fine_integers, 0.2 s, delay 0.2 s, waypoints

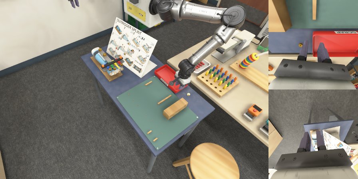R 380 -360 341, 0 0 -100, -100 -1 0, 20. L 160 548 76, 0 0 -100, -25 -97 0, 30. Base. Camera 817 871 927, -38 -46 -80, -77 64 -1
37973,-35993,34130,22297,-22094,-21,2038,16041,54828,7604,31119,-3963,8,2970,0,0,0

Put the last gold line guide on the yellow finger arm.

38000,-35964,34148,22295,-22089,-14,2038,13283,58394,6104,31148,-3893,-4,2970,-51,4,0
